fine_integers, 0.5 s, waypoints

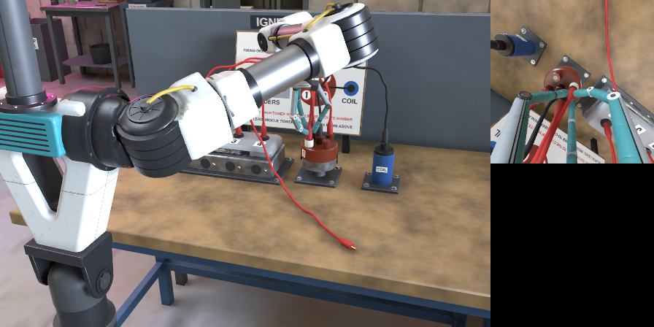R 682 -282 156, 18 -6 -98, -14 99 -9, 10, tips 0 -15 197, 10 3 196, -9 4 197. Base. Camera -615 -611 699, 84 34 -43, 36 -93 -4
68216,-28249,15560,-2149,29587,-1137,1027,0,-1506,19730,959,311,19565,-865,382,19681,0,0,0

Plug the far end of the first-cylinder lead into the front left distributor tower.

68172,-28428,16055,-2148,29727,-1103,1750,0,596,18952,-1605,-929,18338,1804,-1075,18335,-36,-5,2
